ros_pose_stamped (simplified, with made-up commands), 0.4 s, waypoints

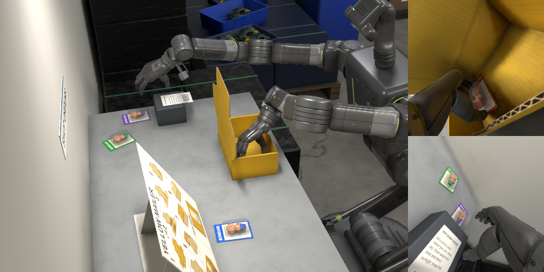R 762 -389 121, 4 -43 -90, 100 9 0, 86, tips 15 -4 124, 21 97 125, 4 97 125, -13 97 122, -27 96 106. L 489 13 27, 1 44 -90, -100 0 -1, 65, tips 15 -7 124, 21 -87 125, 4 -87 125, -12 -87 122, -27 -84 109. Base. Camera 842 1309 1085, -12 -81 -58, -98 18 -5
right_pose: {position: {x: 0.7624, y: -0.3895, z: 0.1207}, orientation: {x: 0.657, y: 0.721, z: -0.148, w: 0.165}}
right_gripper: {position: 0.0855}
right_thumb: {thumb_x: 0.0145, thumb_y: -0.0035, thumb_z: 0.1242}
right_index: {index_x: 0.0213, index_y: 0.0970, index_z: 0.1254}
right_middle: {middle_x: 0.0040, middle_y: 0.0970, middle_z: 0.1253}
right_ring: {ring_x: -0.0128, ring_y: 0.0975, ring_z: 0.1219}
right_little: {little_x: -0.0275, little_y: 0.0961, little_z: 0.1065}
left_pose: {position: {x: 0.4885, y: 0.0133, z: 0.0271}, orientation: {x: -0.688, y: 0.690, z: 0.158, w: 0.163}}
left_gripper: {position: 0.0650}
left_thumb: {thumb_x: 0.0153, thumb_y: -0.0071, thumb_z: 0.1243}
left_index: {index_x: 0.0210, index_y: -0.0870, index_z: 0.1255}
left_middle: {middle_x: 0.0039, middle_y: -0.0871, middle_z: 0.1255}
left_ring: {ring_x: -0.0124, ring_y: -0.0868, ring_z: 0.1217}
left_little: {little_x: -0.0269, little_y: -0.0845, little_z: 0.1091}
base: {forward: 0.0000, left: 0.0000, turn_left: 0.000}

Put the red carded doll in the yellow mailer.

right_pose: {position: {x: 0.7625, y: -0.3895, z: 0.1199}, orientation: {x: 0.656, y: 0.721, z: -0.149, w: 0.165}}
right_middle: {middle_x: 0.0040, middle_y: 0.0972, middle_z: 0.1253}
right_ring: {ring_x: -0.0128, ring_y: 0.0976, ring_z: 0.1219}
right_little: {little_x: -0.0278, little_y: 0.0979, little_z: 0.1056}
left_pose: {position: {x: 0.4885, y: 0.0132, z: 0.0261}, orientation: {x: -0.688, y: 0.690, z: 0.158, w: 0.162}}
left_gripper: {position: 0.0684}
left_thumb: {thumb_x: 0.0153, thumb_y: -0.0048, thumb_z: 0.1244}
left_index: {index_x: 0.0210, index_y: -0.0890, index_z: 0.1255}
left_middle: {middle_x: 0.0039, middle_y: -0.0892, middle_z: 0.1255}
left_ring: {ring_x: -0.0124, ring_y: -0.0887, ring_z: 0.1217}
left_little: {little_x: -0.0269, little_y: -0.0865, little_z: 0.1091}
base: {forward: -0.0001, left: 0.0000, turn_left: 0.000}
